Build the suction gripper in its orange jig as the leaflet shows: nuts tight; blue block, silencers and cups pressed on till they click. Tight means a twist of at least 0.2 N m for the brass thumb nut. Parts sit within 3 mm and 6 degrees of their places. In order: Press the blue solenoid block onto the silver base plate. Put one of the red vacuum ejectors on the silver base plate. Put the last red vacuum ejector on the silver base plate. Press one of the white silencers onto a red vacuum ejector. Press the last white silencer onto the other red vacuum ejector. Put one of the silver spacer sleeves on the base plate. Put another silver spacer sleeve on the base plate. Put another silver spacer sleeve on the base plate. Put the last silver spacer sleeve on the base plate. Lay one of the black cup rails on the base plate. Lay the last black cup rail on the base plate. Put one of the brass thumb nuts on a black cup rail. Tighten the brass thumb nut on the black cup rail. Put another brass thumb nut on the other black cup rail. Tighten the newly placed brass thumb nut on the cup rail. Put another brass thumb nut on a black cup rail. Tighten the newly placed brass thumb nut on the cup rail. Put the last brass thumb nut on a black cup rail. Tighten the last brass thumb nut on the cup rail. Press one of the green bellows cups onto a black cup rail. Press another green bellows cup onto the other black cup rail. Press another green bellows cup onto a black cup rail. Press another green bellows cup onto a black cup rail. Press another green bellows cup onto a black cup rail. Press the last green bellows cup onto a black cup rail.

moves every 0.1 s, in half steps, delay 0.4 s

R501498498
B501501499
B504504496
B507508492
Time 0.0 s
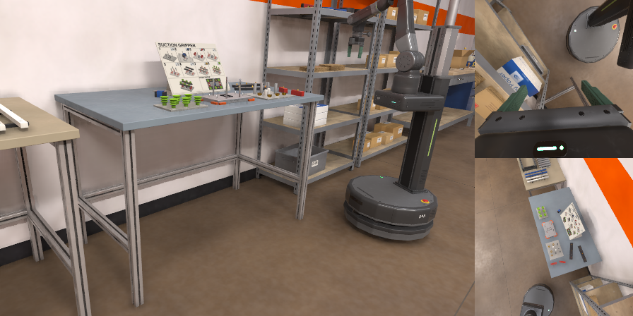C519 R703523866500600500530500405110e733418792

R498500495 B511512488
B515516484
B519520480
B522524477
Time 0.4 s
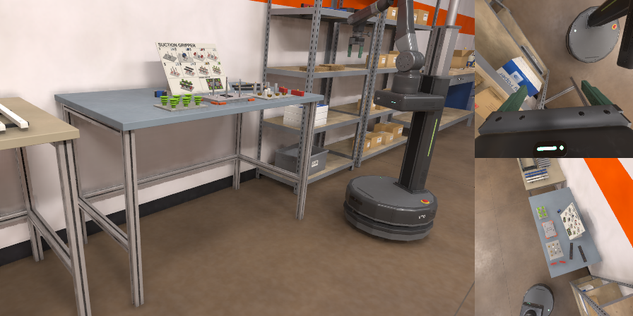C519 R703523866500600500529500404110e733418791

B526528473
B529531469
B532533466
B535536464
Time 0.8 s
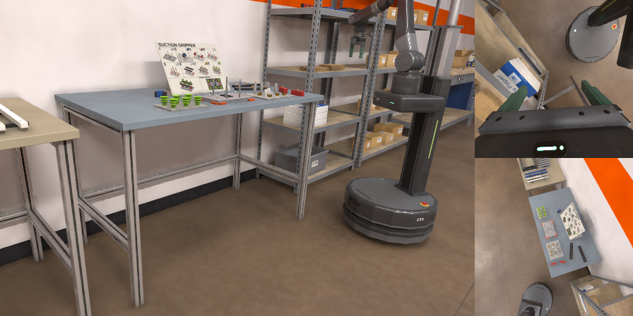C519 R703523859500600500524500403110e730418785

B538539461
B541542457
B543544455
B545546453
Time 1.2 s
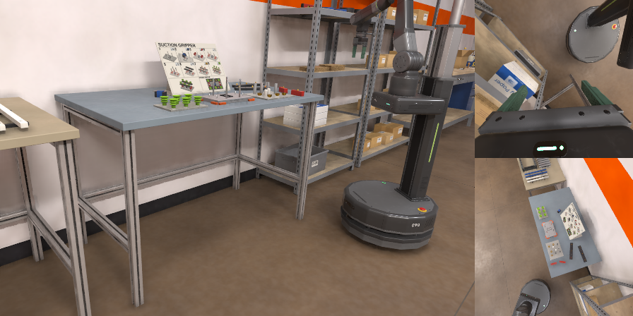C519 R704523848500600500515500401110e724418772

B547548451
B549549450
B550551449
B551552447
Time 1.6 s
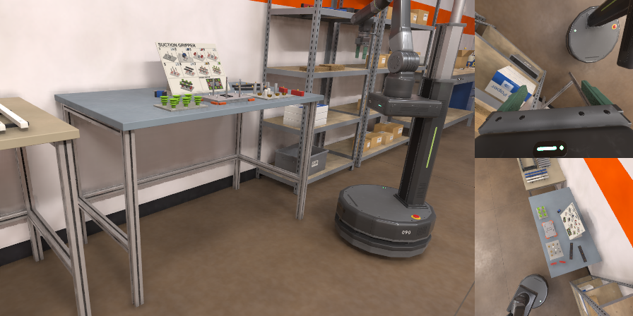C519 R702523832500600500502500400110e712418755

B552552446
B553552446
B553553447
B552553447
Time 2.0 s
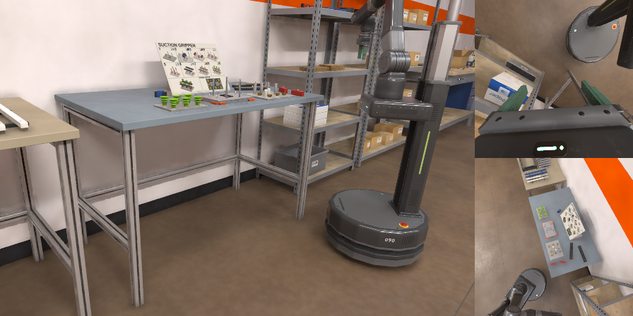C519 R698523815500600500487500401110e696418737

B551552447
B551551447
B550550448
B549549450
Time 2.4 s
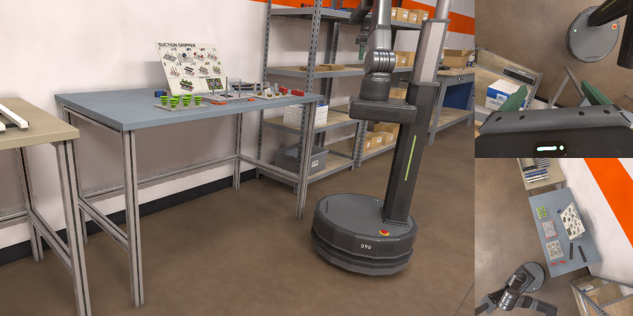C519 R690523797500600500471500404110e676418721

B547547452
B545545454
B542544456
B540542458
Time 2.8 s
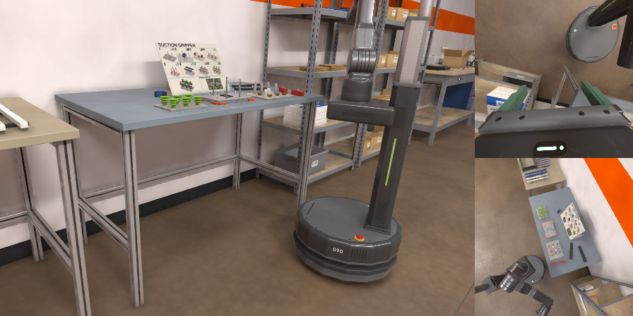C519 R680523781500600500456500410110e654418708

B537539460
B535535464
B532532467
B528530470
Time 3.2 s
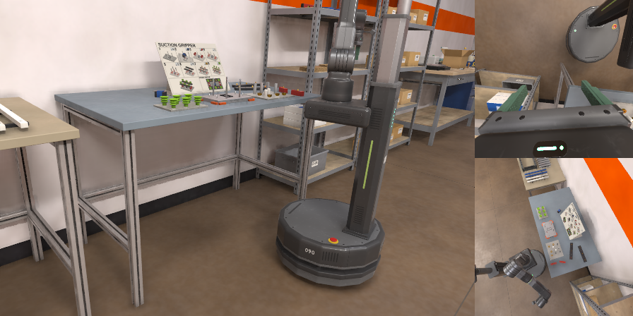C519 R670523769500600500444500417110e633418700

B525527473
B521523477
B518519481
B514515485
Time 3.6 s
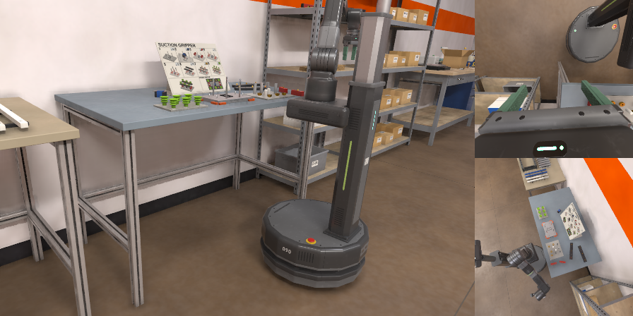C519 R660523761500600500435500424110e616418696

B511511489
B507507493
B503504497
hold
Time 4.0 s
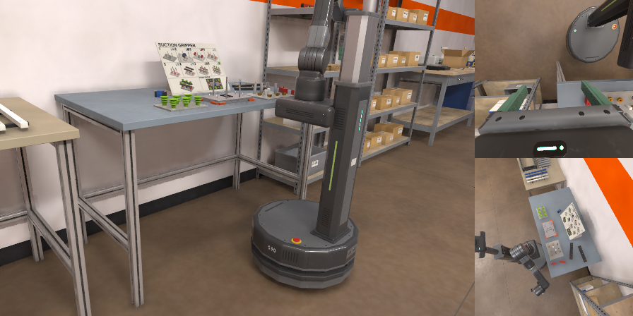C519 R654523756500600500430500428110e605418694

hold
hold
hold
R485506495500500500460
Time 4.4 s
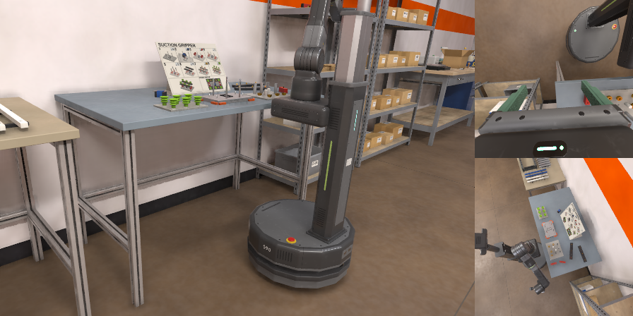C519 R652523755500600500429500430110e601418694

R467514490500498500460
R447516485501496498460
R429516480501496498500
R410514475500496500460
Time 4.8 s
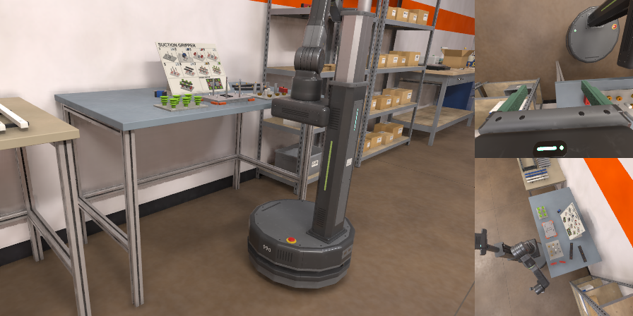C519 R652523755500600500429500430110e601418693

R397512473499494502461
R392512471502494501500
R390512470502494501500
R390510470499494502500
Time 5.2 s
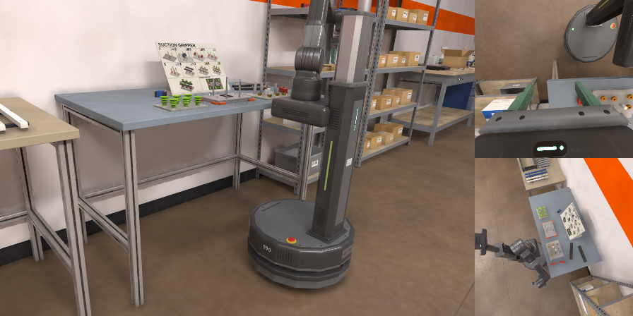C519 R640527751501600500431500428074e596416690

R392510471499494502500
R392510471499494502500
R390510470499494502500
R390510470501494503500
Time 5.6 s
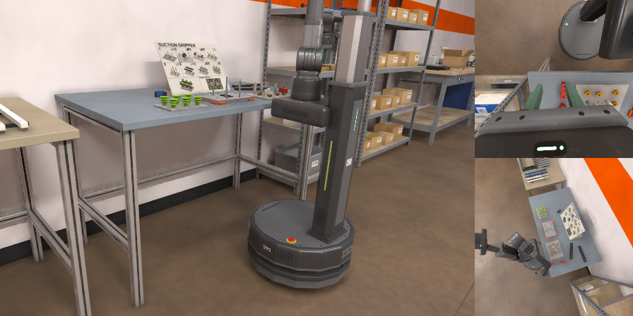C519 R616530745501600500434501425046e588414679

R392510471501494503500
R392510471499494502500
R391512473499494502500
R389512472499492502500
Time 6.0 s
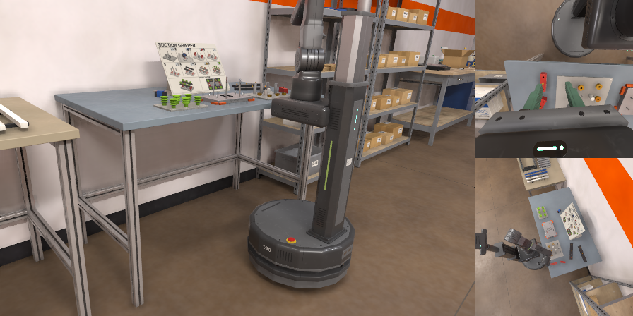C519 R593532739501600500438500422046e585413670

R389510472499492502500
R391510473499494502500
R391510473501494503500
R389510472501494503500
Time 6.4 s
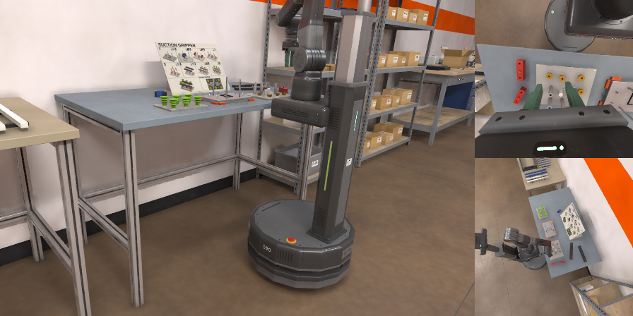C519 R570535732501600500441501419046e584413666

R389510472499494502500
R389510472498494504500
R389510472498494504500
R391510473499494502500
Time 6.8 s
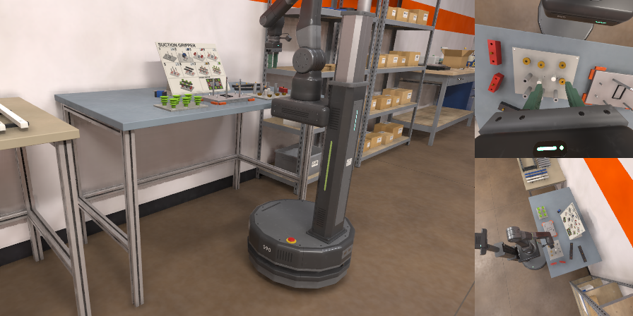C519 R546537726501600501446501416046e581413669

R391512473499494502500
R391512473499494502500
R391510473499494502500
R389510472499494502500
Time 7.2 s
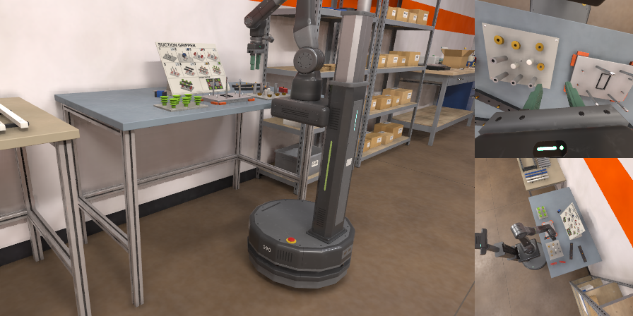C519 R523540720501600500449501414046e570414674

R389510472499494502500
R391510473499494502500
R393510473499494502500
R394510472499494502500
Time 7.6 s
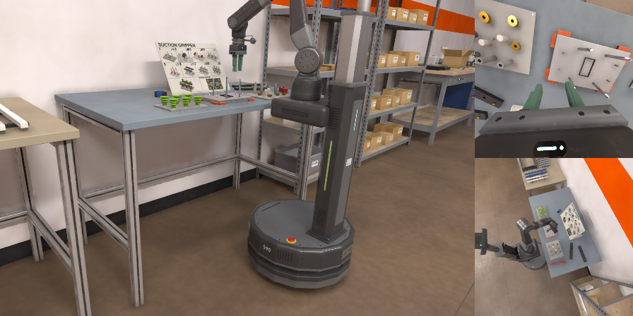C519 R499542714501600500453501412046e555418676

R394510472499494502500
R394510472499494502500
R394510472500494500500
R394510472500494500500
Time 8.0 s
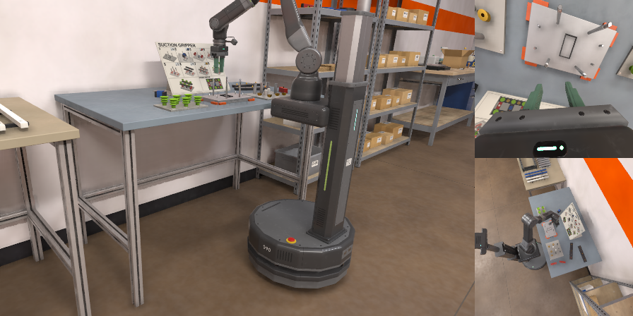C519 R475545708500600500457500410046e539424676

R396510471499494502500
R396512471499494502500
R398512472501494503500
R402514473501494503500
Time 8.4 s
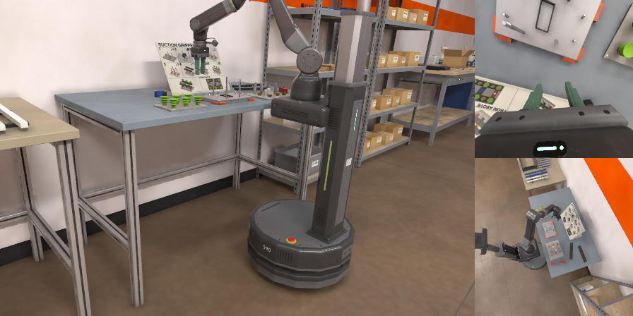C519 R452547701501600500461501408046e524433675

R410514475499494502500
R421520479499496502500
R433524482499496502500
R449528486
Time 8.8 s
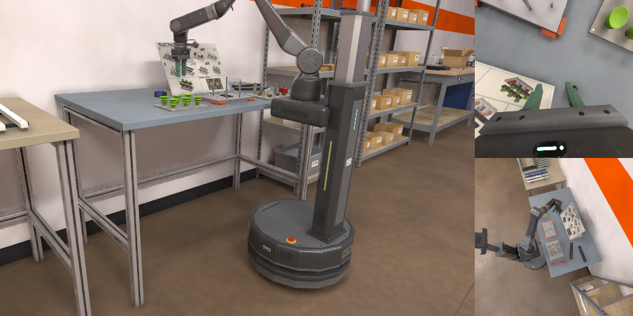C519 R428550695501600500466501406046e508445672

R462530490500498500500
R474530494
R485528495501498503500
R493522496
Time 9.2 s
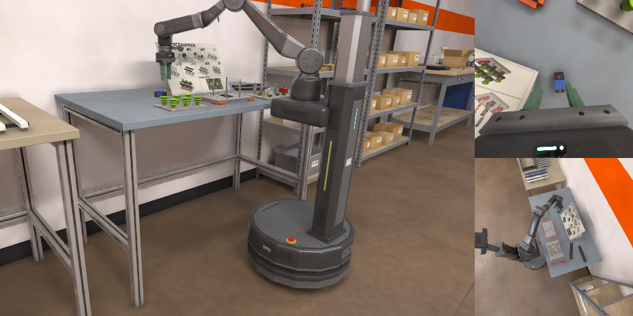C519 R411555690500600500469500405046e496460670

R498514499
R500506500
hold
R503498499
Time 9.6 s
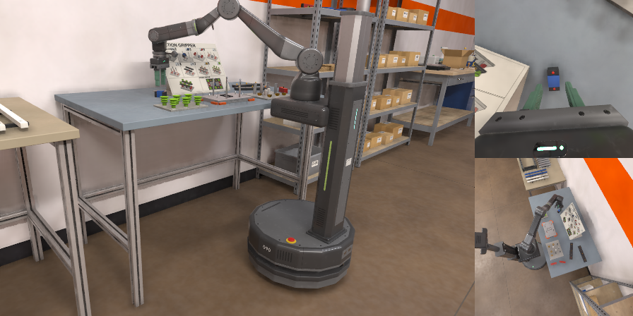C519 R406562689500600500470500405046e491469669

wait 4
R504496500
hold
hold
hold
R505522503498502499500
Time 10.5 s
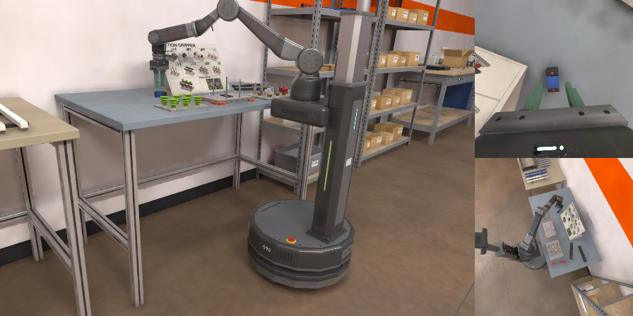C519 R405564689500600500470500405046e490470669

R507544504498504499500
R505544503
R504528500
hold
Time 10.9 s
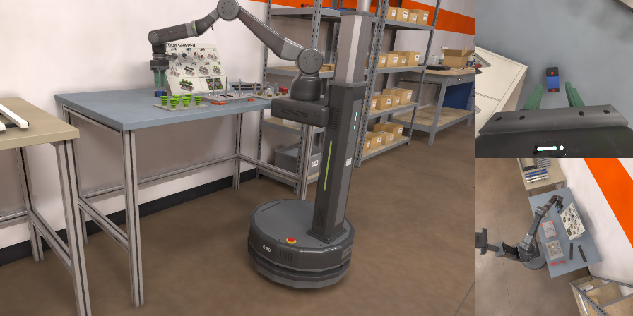C519 R406564689500600500470500405046e490470669

R503502499
hold
hold
R502496501500500500460
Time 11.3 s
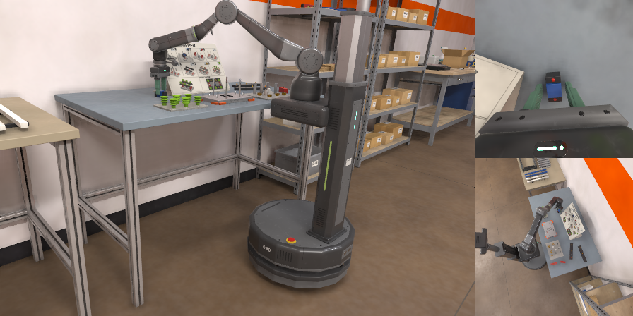C519 R406572689501600499468500405046e488474669

R502496501500500500460
R502498501500500500460
hold
hold
R504498500500500500473
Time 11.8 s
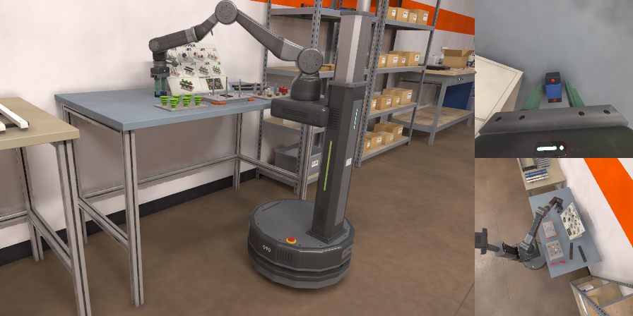C519 R406572689500600500468500405046e488474669

hold
R503498499
hold
hold
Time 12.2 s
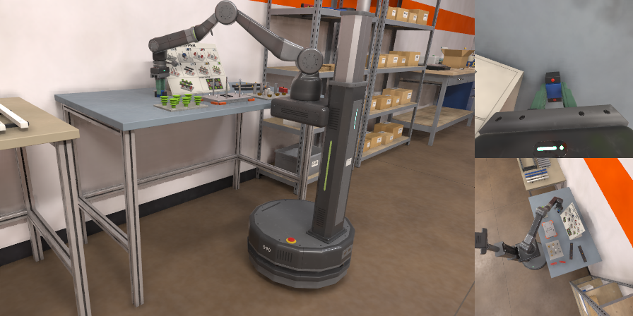C519 R406572689501600500468500405027e488474670

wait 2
R503478499
R504458500501500503500
R515442501501502503500
R529438501500504500500
R547440501500508500500
R564446501500510500500
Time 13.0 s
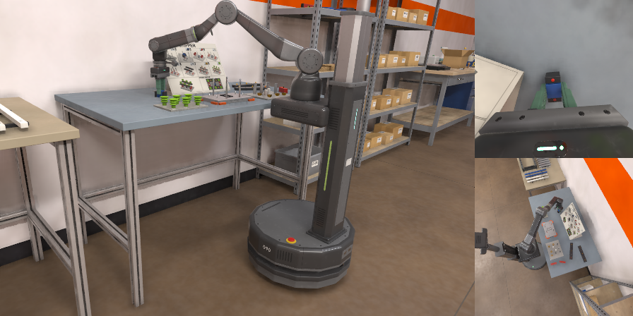C519 R406571689501600500468500405027e488473669

R582452501500512500500
R594458500501514498500
R598462500501516498500
R596466501498516499500
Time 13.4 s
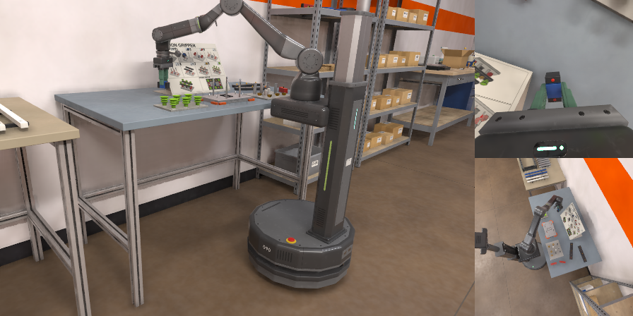C519 R412559689500600500465500406027e495462669

R597468502498516499500
R597468502501516498500
R598470500501516498500
R598474500500516500500
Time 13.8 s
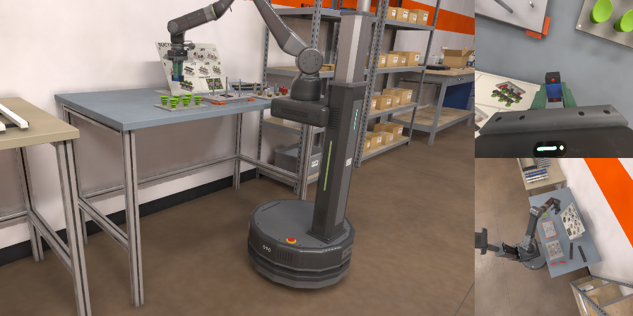C519 R431550689500600500456500410027e509445669

R598480500500516500500
R596486501500516500500
R591490501500514500500
R587494501499514497500
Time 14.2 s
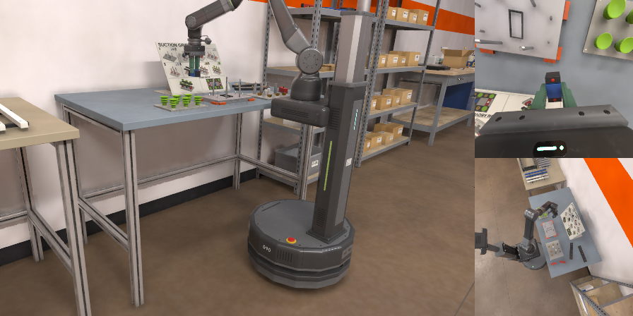C519 R451544690500600500445500416027e525432669

R576502500499512497500
R563512500500510500500
R549526500500508500500
R538540501500506500500
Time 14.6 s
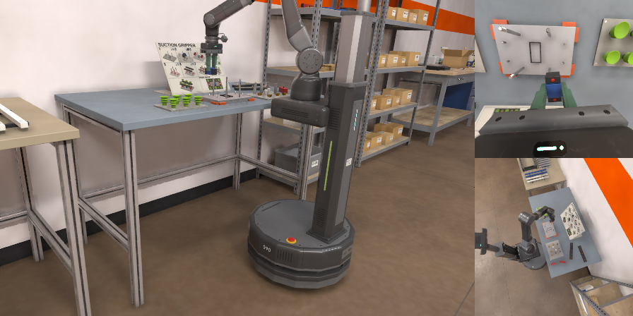C519 R472541690499600500436500423027e540423668

R526552502500504500500
R518556500
R511556501500502500500
R506552501
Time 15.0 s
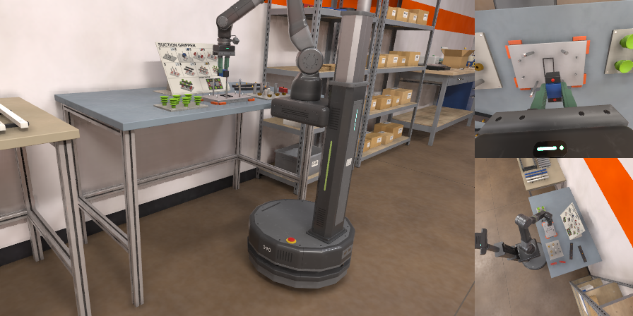C519 R486544690500600500430500429027e548420668

R504540500
R503528499
R502516501
R502510501
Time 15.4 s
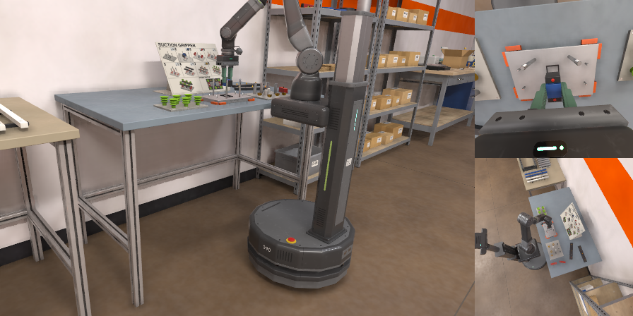C519 R490556690500600500428500430027e541423669

R502506501
R503504499
hold
R502500501
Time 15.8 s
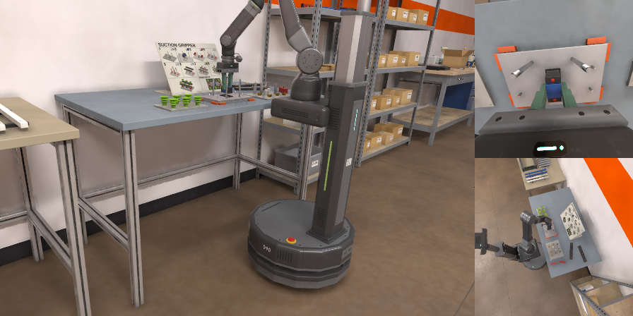C519 R490563690500600500428500431027e535426669

hold
hold
hold
R500500500
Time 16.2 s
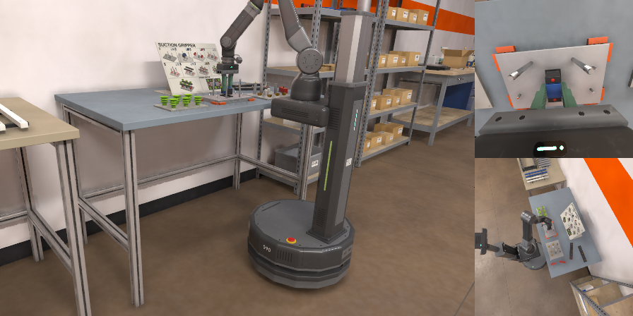C519 R490564690500600500428500431027e534426669

R498504504
R500510504
R502514501
R503518499
R503524499
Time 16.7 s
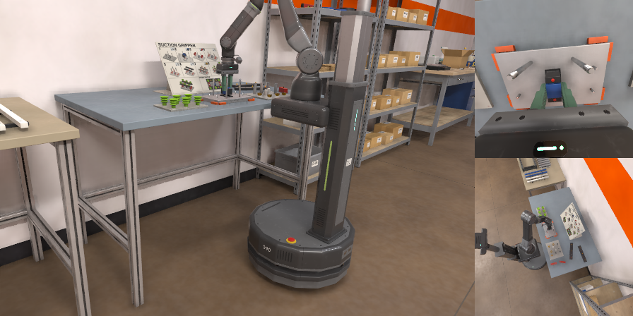C519 R490565690500600500428500431027e533426670

R502524501
hold
R501508503
R501500503
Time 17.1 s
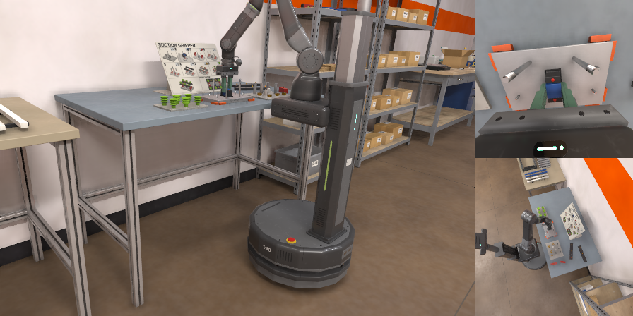C519 R490567690499600501428500431028e531427670

R501498503
R502498501
hold
hold
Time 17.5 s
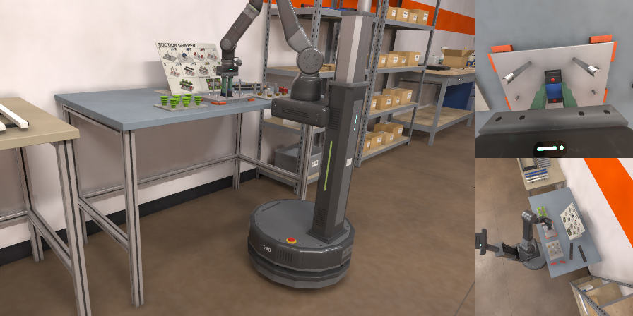C519 R490567690499600500428500431027e531428670

R502492501
R502486501
R502484501
R502488501
hold
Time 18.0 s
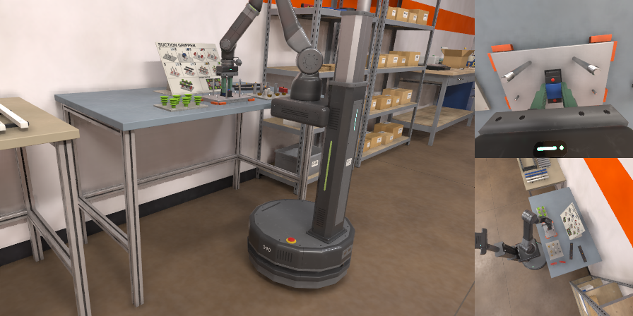C519 R490567690500600500428500431027e531428670

hold
hold
hold
hold
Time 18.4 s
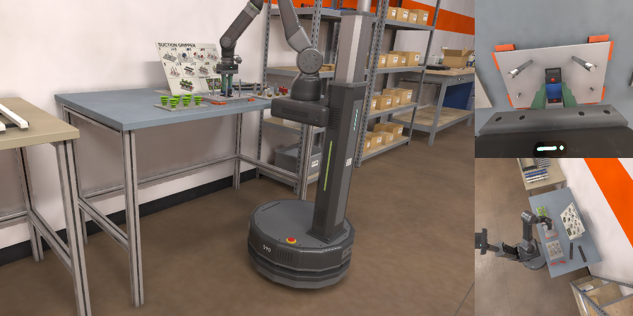C519 R490564690500600500428500431027e533426670

R501500498
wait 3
R504502497493500492500
R504506496487500487500
R503506499489500490500
hold
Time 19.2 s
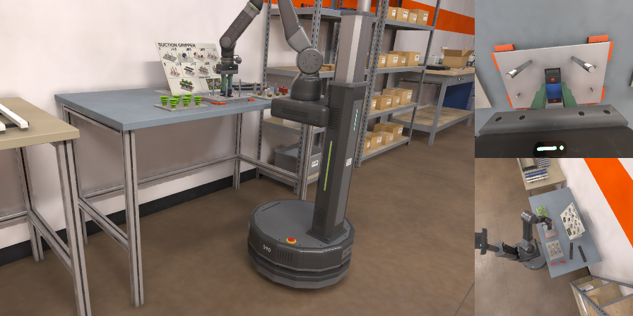C519 R489564690500600500428500431027e533427670

hold
R503498499
hold
hold
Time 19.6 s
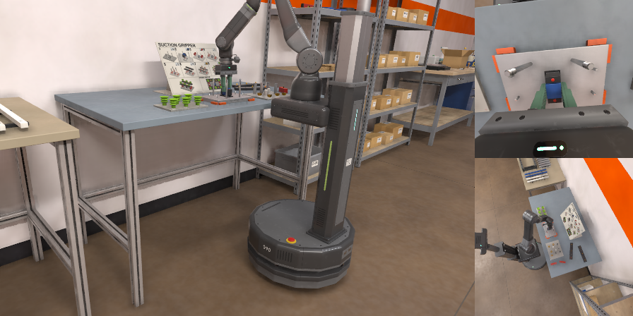C519 R490566690506600493428500431027e530428672

hold
R502500501
R502502501
R502506501
R503508499
R503506499
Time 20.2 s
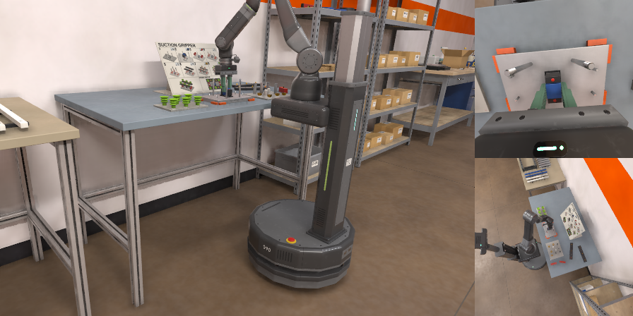C519 R490566690507600493428500431027e530428672

hold
R503498499
hold
hold
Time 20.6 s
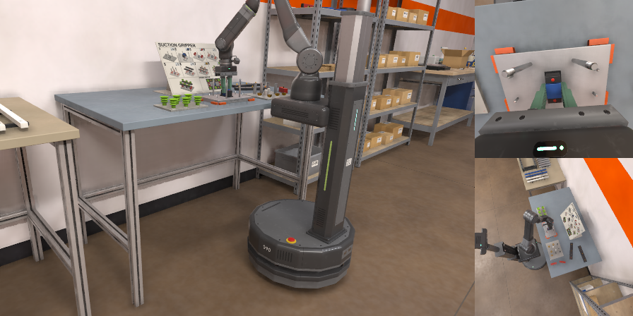C519 R490567690507600493428500431027e529429672

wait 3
R503510499
R503520499
R503520499
R503518499
R503508499
R503500499
